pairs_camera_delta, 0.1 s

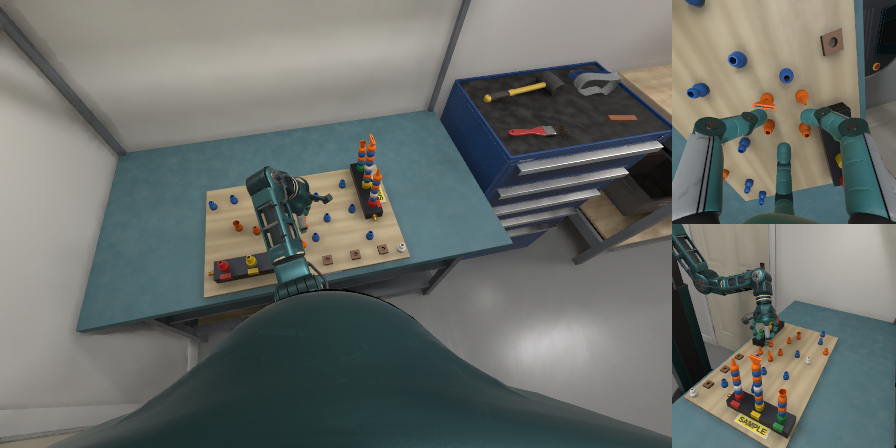R -113 -14 850, 0 52 86, -61 68 -41, 47, tips 0 -32 152, 27 16 153, -28 16 152. Base. Camera 839, 0 -51 -86

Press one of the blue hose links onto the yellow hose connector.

position x=+15 y=-5 z=+7 rotation rx=+0.0 ry=-0.3 rz=-1.5 grip=+1 thumb thumb_x=+0 thumb_y=+0 thumb_z=+0 index index_x=+1 index_y=+0 index_z=+0 middle middle_x=+0 middle_y=+0 middle_z=+0
